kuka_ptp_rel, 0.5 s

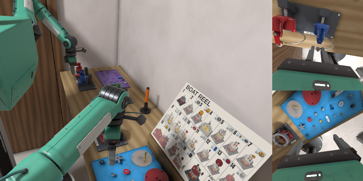R joints 69 53 -69 115 -100 98 -121, 518 -256 998, 0 0 -100, 0 -100 0, 110. L joints 47 119 -88 137 76 -51 45, 213 514 917, 0 0 -100, 36 -93 0, 23. Torso joints 680. Base. Camera 530 -764 1536, 9 86 -50, 100 -6 8

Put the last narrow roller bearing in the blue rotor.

R: PTP_REL {A1 0.02, A2 -0.11, A3 -0.02, A4 -0.11, A5 -0.01, A6 0.04, A7 0.00}
L: PTP_REL {A1 0.64, A2 2.28, A3 6.80, A4 -3.07, A5 9.86, A6 -4.34, A7 -7.69}
L: GRIP(15.0)
